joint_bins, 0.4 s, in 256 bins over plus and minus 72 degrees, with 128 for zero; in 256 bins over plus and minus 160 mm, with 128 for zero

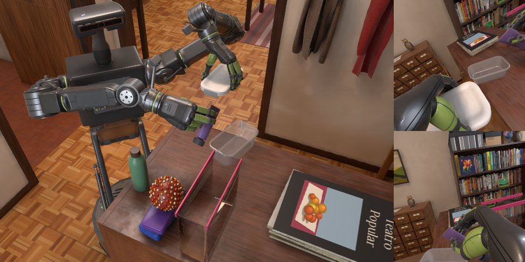R joints 119 1 -92 61 -81 28 -111, 560 231 1347, 1 83 -56, 92 21 32, 11, tips 15 31 124, 25 57 125, 6 57 125, -10 43 55, -22 42 51. L joints -10 113 62 113 97 -103 81, 362 341 1303, 19 -17 -97, -77 -63 -3, 94, tips 15 10 124, 21 -98 125, 3 -99 125, -13 -99 122, -28 -106 101. Torso joints 428. Camera 1224 -35 1955, -69 24 -68, 33 94 -1

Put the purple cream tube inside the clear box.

132 104 123 111 122 134 133 0 128 128 128 128 128 128 128 128 128 128 128 128 128 128 128 128 128 128 128 128 128 128 210 128 128 128 128 128 128 128 128 128 128 128 128 128 128 128 128
